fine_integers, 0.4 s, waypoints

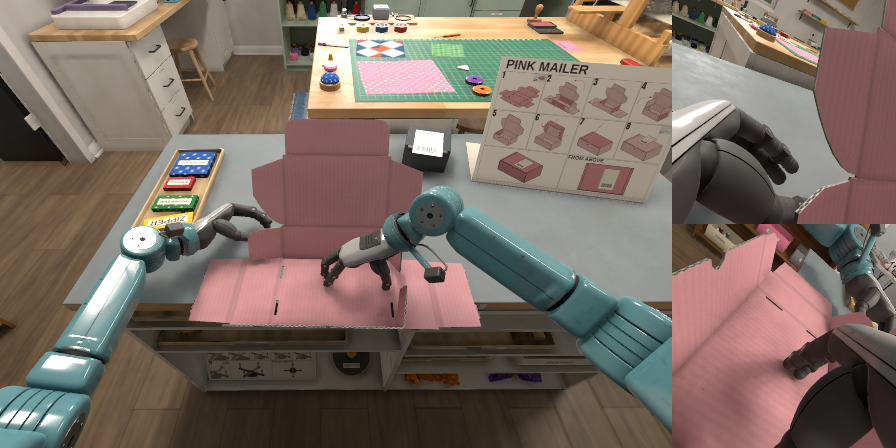R 466 -40 816, -4 4 -100, 11 99 3, 96, tips 15 -10 123, 21 104 125, 4 105 125. L 585 158 839, -1 -93 -38, -100 2 0, 25, tips 15 -27 125, 21 -66 126, 4 -67 126. Base. Head 0 48. Camera 157 0 1330, 67 0 -74, 0 -100 0
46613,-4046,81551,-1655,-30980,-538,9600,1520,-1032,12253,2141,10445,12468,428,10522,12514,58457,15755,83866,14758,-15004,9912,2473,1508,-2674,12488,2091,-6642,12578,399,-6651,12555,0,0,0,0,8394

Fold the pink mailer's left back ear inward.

46487,-4223,80509,-1709,-30821,-172,8538,1607,-546,12350,2125,10374,12549,324,10208,12642,54079,12886,83749,14478,-14749,10059,2680,1491,-2546,12459,2088,-6666,12583,401,-6594,12576,-3,-10,0,4,8393
